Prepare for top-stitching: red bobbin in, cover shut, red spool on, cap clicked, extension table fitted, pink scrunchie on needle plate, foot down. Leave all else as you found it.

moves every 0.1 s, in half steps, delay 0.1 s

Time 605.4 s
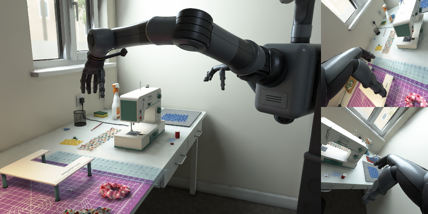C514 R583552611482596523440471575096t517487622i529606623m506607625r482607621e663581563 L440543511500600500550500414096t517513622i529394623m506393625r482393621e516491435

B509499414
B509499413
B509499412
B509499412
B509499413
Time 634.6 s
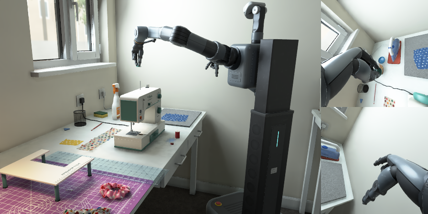C514 R609549748483593533458462583071t517487622i529605624m506544575r487540567e691579695 L471530691500600500530500405005t517464623i525442625m506444625r486458556e526490595

L498500498 B452504432
R498500500 B456503438
L498502502 B460503445
B465502452
L496502499 B471502460
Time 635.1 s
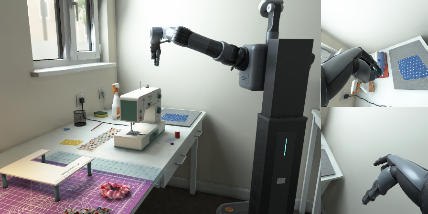C514 R647549730492593537480462590071t517487622i529605624m506544575r487540567e712579660 L499530708500600500506500400005t517464623i525442625m506444625r486458556e529490601

B476502468
R497502504 L498502502 B483501476
R497502504 L498502502500498500500 B489501486
R495502503 L496502499 B495501494
B495501498
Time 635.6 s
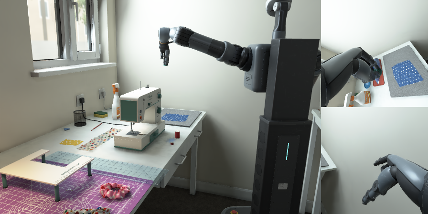C514 R659549720495593537488462592071t517487622i529605624m506544575r487540567e717579647 L510530711500600500498500400005t517464623i525442625m506444625r486458556e530490602

B489501500
B479501502
B469501507
B461500512
B454500516
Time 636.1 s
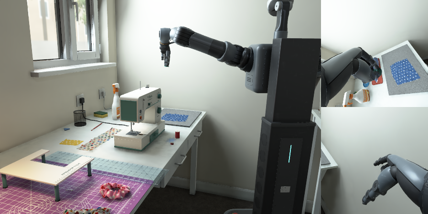C514 R660550710495593537489463592071t517487622i529605624m506544575r487540567e718579635 L511530702500600500497500400005t517464623i525442625m506444625r486458556e531490589

B447499517
B441499518
B436499518
B433498517
L503496496 B430498518
